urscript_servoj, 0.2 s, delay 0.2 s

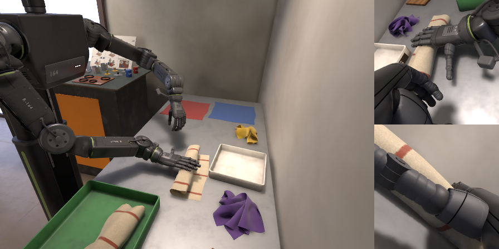R joints 26 4 -60 59 -51 -45 94, 580 -3 798, 51 0 -86, 86 0 51, 81, tips 102 1 27, 22 120 82, 4 129 86, -15 121 83, -32 105 69. L joints 49 49 -69 97 73 -56 1, 478 163 912, -26 0 -97, -69 70 19, 33, tips 13 -16 104, 18 -62 105, 3 -62 105, -11 -62 102, -23 -64 91. Torso joints 830. Base. Camera 755 -643 1383, -22 85 -48, 97 26 3
servoj([0.4545, 0.0728, -1.0483, 1.0333, -0.8831, -0.7832, 1.6470]) # right
rq_move(0) # right
set_thumb([0.102, 0.001, 0.027]) # right
set_index([0.022, 0.120, 0.082]) # right
set_middle([0.004, 0.129, 0.086]) # right
set_ring([-0.015, 0.121, 0.083]) # right
set_little([-0.032, 0.105, 0.069]) # right
servoj([0.8552, 0.8550, -1.2045, 1.6995, 1.2746, -0.9779, 0.0108]) # left
rq_move(151) # left
set_thumb([0.013, -0.016, 0.104]) # left
set_index([0.018, -0.062, 0.105]) # left
set_middle([0.003, -0.062, 0.105]) # left
set_ring([-0.011, -0.062, 0.102]) # left
set_little([-0.023, -0.064, 0.091]) # left
set_torso([0.830])
set_base([0.000, 0.000, 0.0000])

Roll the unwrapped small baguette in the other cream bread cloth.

servoj([0.4762, 0.0544, -1.0412, 0.9841, -0.8571, -0.7586, 1.6359]) # right
set_thumb([0.102, 0.000, 0.026]) # right
set_index([0.022, 0.117, 0.086]) # right
set_middle([0.004, 0.128, 0.087]) # right
set_ring([-0.015, 0.120, 0.084]) # right
set_little([-0.033, 0.103, 0.073]) # right
servoj([0.8558, 0.8553, -1.2041, 1.7004, 1.2751, -0.9789, 0.0113]) # left
set_thumb([0.013, -0.017, 0.104]) # left
set_ring([-0.010, -0.062, 0.102]) # left
set_base([0.000, 0.000, 0.0001])
